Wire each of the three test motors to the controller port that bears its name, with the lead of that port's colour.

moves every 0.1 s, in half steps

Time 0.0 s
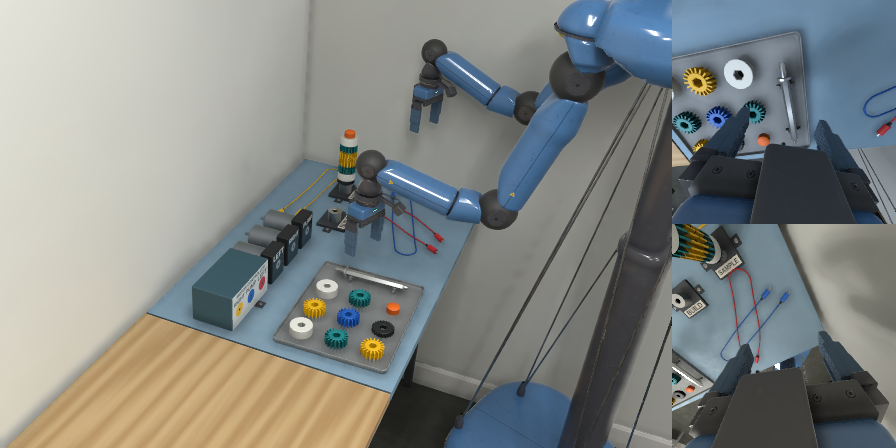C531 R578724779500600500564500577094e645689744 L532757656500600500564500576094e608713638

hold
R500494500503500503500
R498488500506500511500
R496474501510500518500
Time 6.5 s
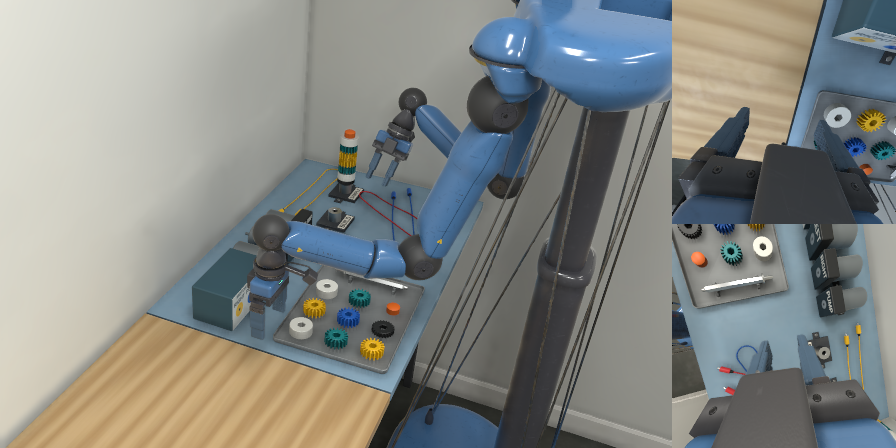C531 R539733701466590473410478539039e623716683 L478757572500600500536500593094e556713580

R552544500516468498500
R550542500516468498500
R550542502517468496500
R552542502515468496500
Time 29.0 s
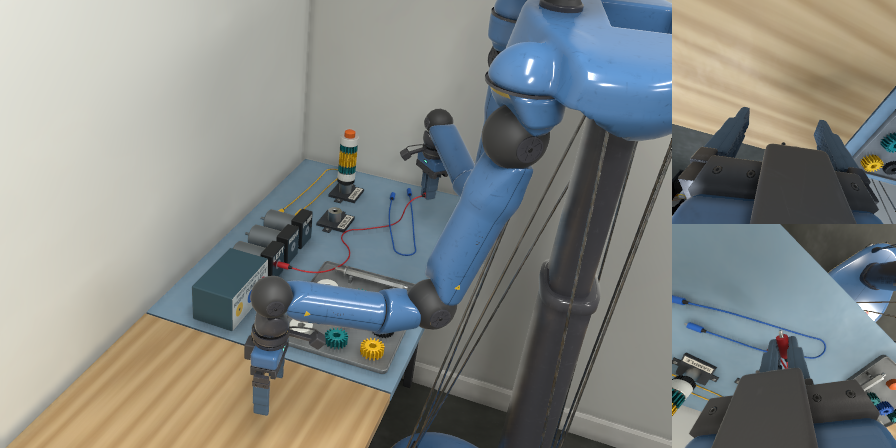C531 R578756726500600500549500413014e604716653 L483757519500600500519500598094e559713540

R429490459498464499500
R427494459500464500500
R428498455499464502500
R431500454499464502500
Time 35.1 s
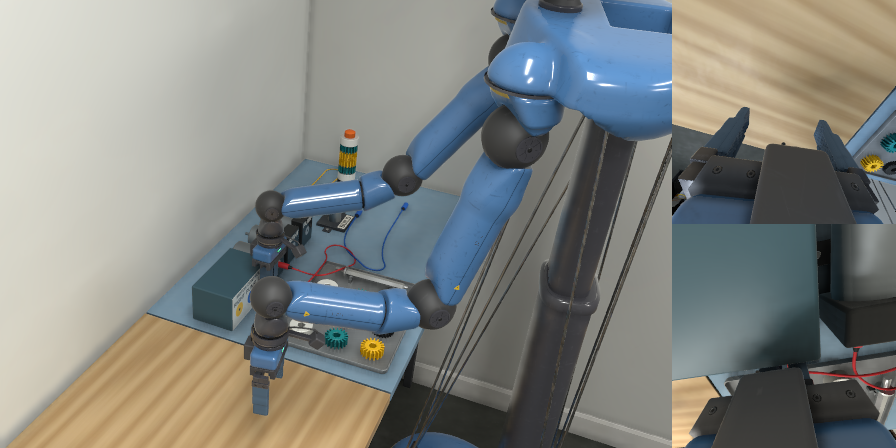C531 R473777633499600499536501593014e550698645 L483757519500600500519500598094e559713540

hold
hold
hold
hold
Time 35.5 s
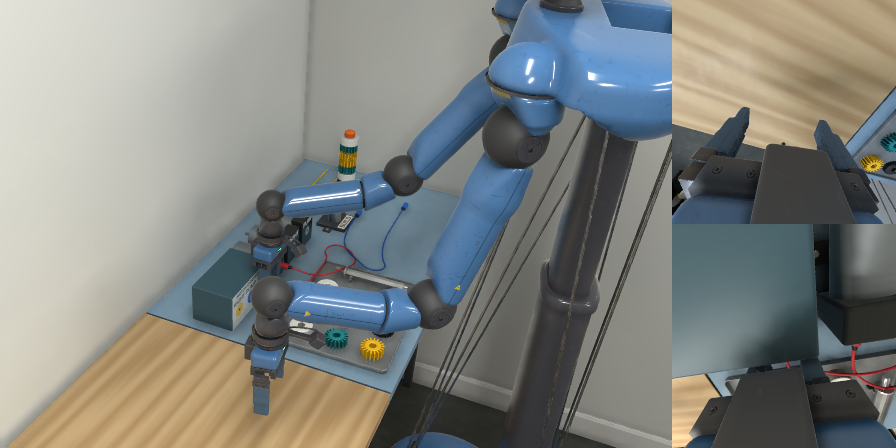C531 R473777633499600499536501593038e550698645 L483757519500600500519500598094e559713540

hold
R509478505
R521454515500504500500
R534450540500516500500
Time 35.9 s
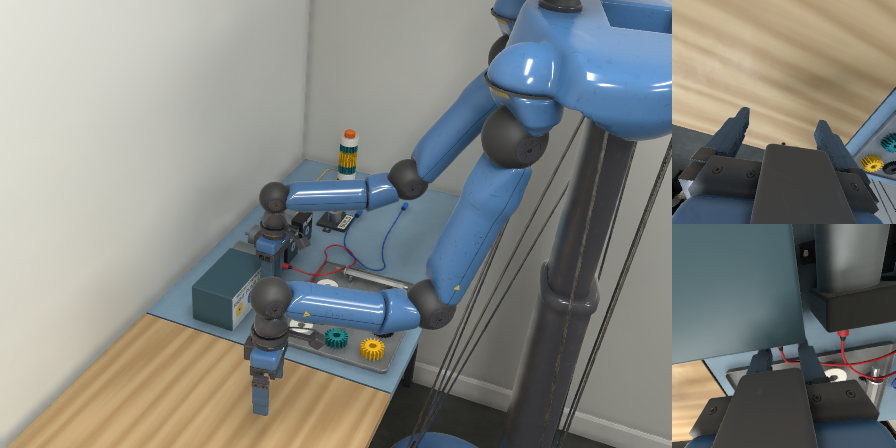C531 R476770635499600500538501592038e554701646 L483757519500600500519500598094e559713540

R546458567500526500500
R551474585501532498500
R550488591501536498500
R546498594501538498500
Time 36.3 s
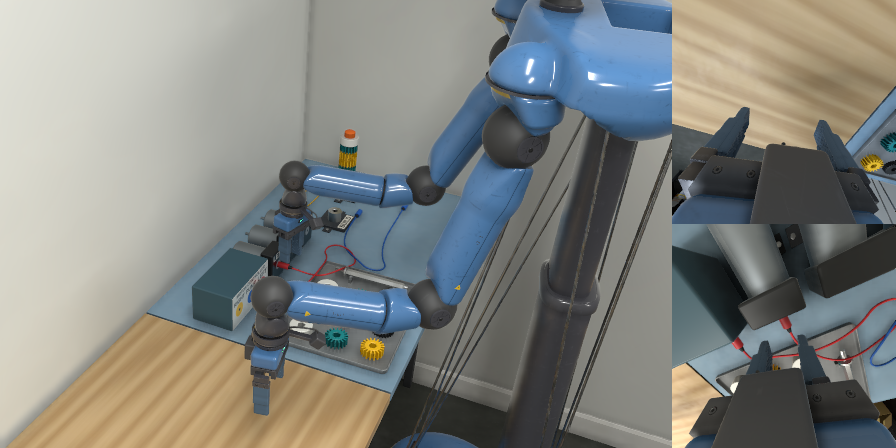C531 R487765654499600500560501580038e566708653 L483757519500600500519500598094e559713540

R547502592501538498500
R545502591500536500500
R545504591502536501500
R547504592502536499500
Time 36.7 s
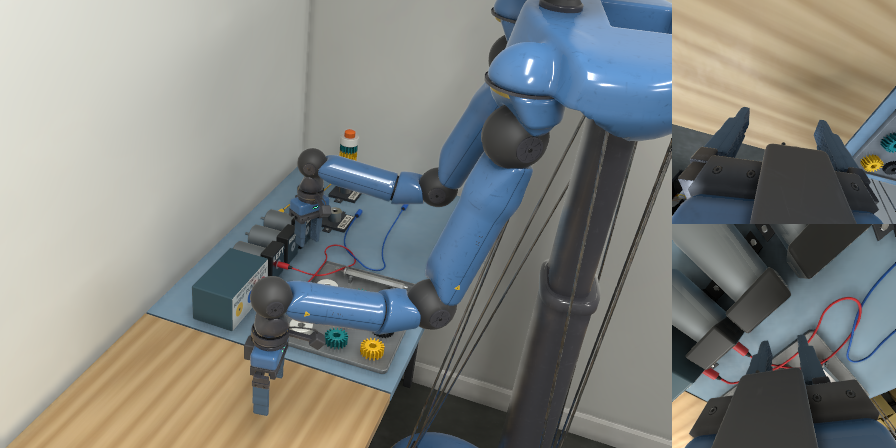C531 R497766674500600500580500560038e574711658 L483757519500600500519500598094e559713540

R547504592501536498500
R545504593500536500500
R545506591500536500500
R543504591503536499500
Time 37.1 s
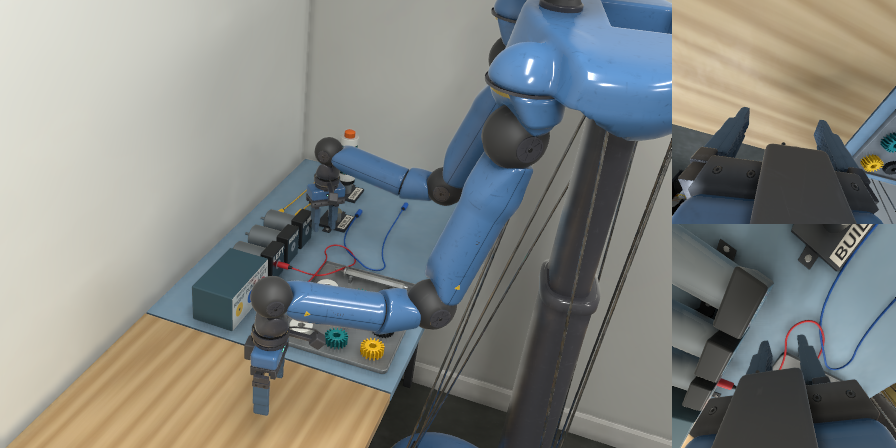C531 R507767694500600499593500536038e580713663 L483757519500600500519500598094e559713540

R543502591502536499500
R545504591500536500500
R545504591500536500500
R545504591503536499500
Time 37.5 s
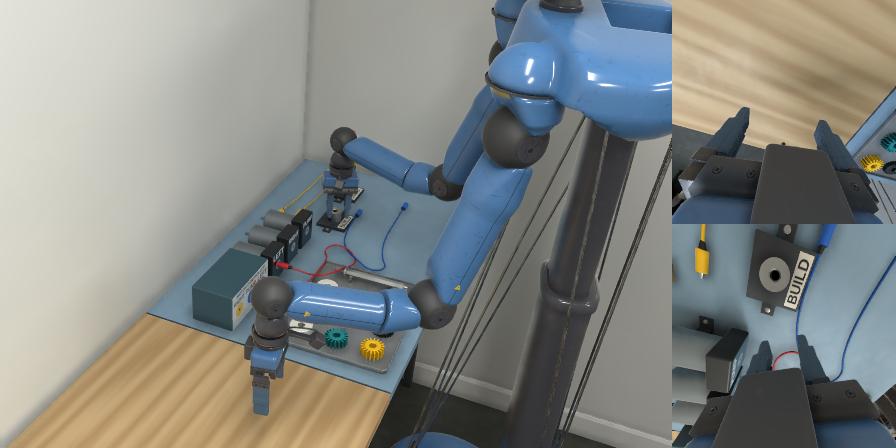C531 R517768715500600499600500509038e582712668 L483757519500600500519500598094e559713540

R545504591502536499500
R545504591500536500500
R545506591500536500500
R543506591501536498500
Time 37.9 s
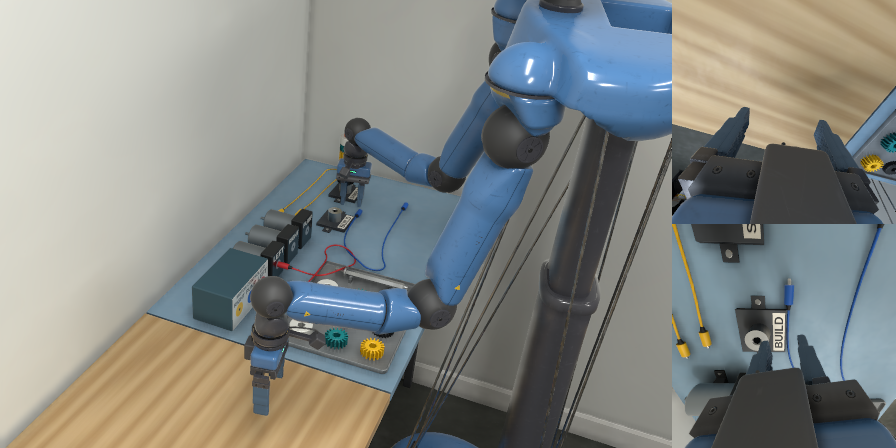C531 R525769732500600499599500484038e582711676 L483757519500600500519500598094e559713540

R542510586501534498500
R535514569502526501500
R525516548502516501500
R511510524500508500500
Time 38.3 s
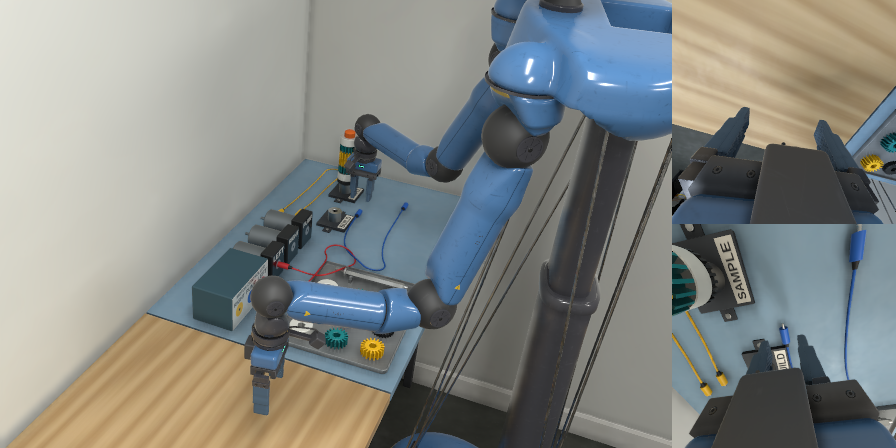C531 R533773749500600499593500464038e581708684 L483757519500600500519500598094e559713540

hold
hold
hold
R497520489502498501500
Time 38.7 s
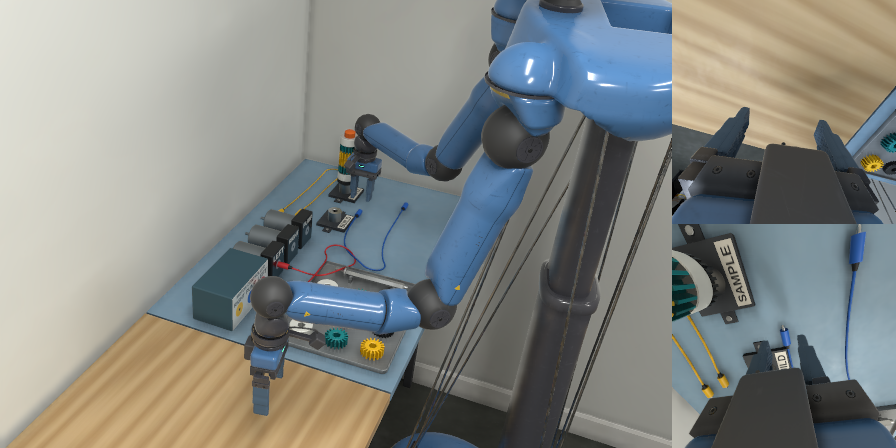C531 R533773749500600500593500464038e581707685 L483757519500600500519500598094e559713540

R494540479
R496548480
R496546486502500501500
R498538493
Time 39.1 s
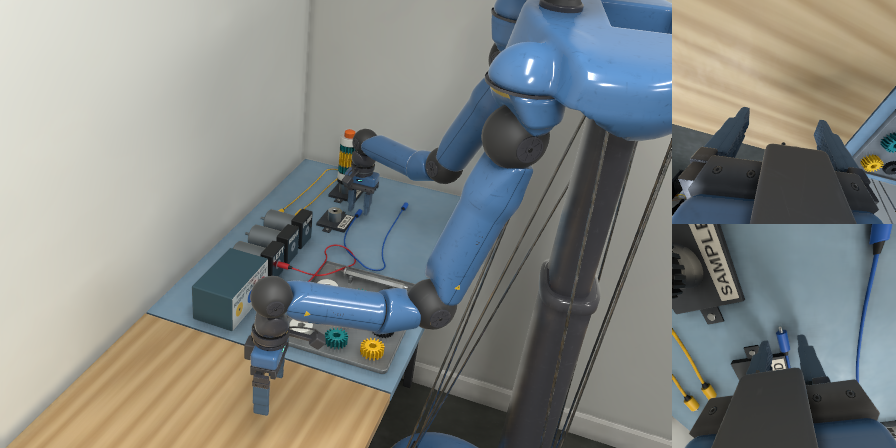C531 R532784745500600500593500465038e581708683 L483757519500600500519500598094e559713540

R499528498
R500514500
hold
hold
hold
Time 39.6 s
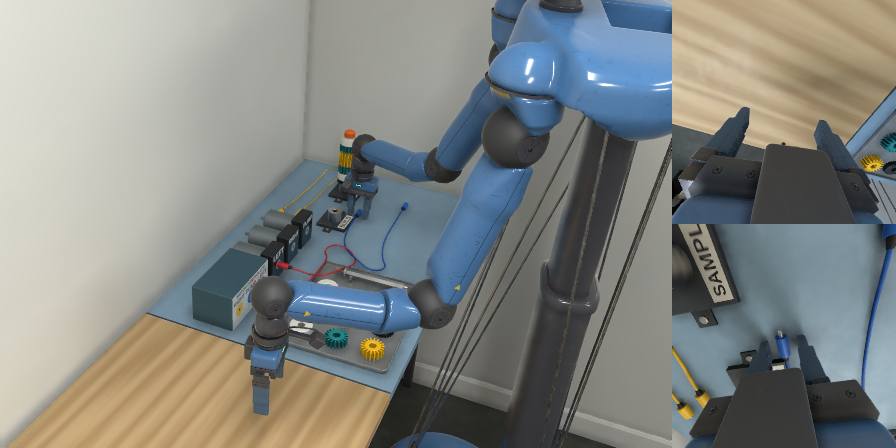C531 R532786745500600501593500464038e580708683 L483757519500600500519500598094e559713540

R500500500500500500462
hold
hold
hold
hold
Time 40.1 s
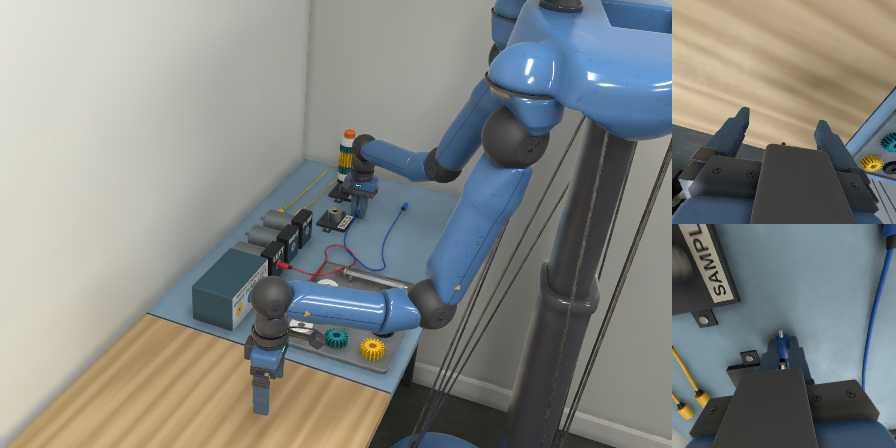C531 R532787745500600501593500464015e580708684 L483757519500600500519500598094e559713540

hold
hold
hold
R500474500500496500500
R499448498500492500500
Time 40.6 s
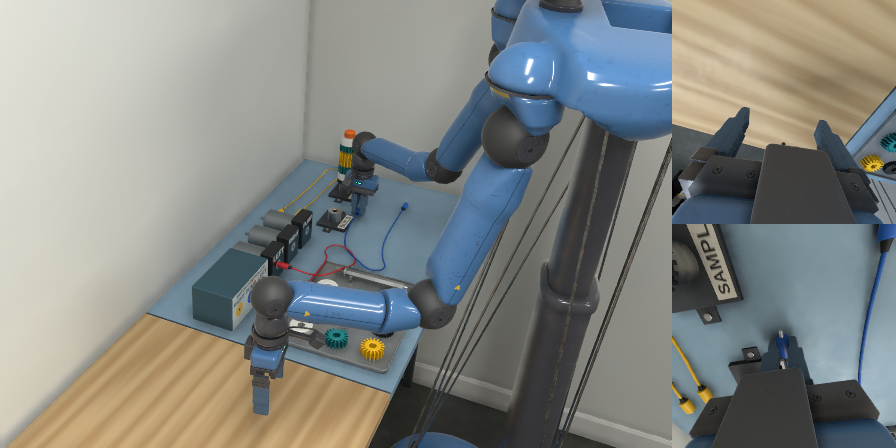C531 R532783745500600501594501466015e581708683 L483757519500600500519500598094e559713540

R497440491500482500500
R495444482500470500500
R489456474501464498500
R485468466499464498500
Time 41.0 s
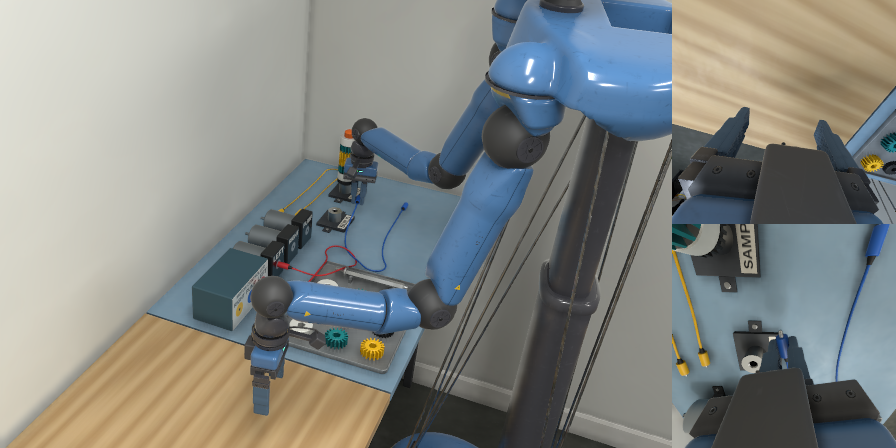C531 R530772740500600501599500488015e582710679 L483757519500600500519500598094e559713540

R483480459498464499500
R481488454500464500500
R481492454500464500500
R481496452498464499500
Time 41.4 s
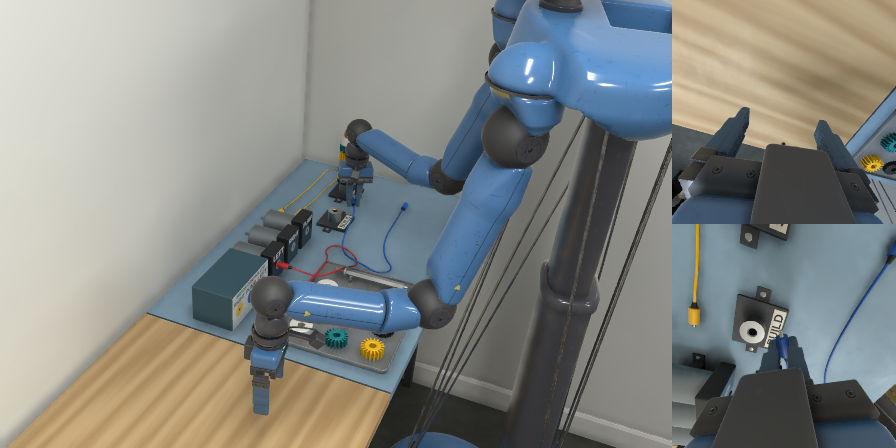C531 R526769732500600501599500512015e583711674 L483757519500600500519500598094e559713540

R481498452500462500500
R481498454500462500500
R481498454500464500500
R479498454499466502500
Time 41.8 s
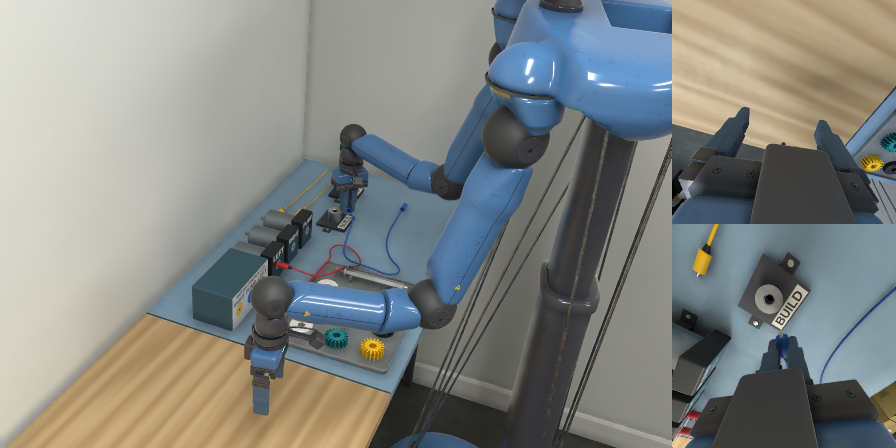C531 R521769720500600501590500543015e584713670 L483757519500600500519500598094e559713540

R481500452498464499500
R481502452498464499500
R481502454500464500500
R481502454500464500500
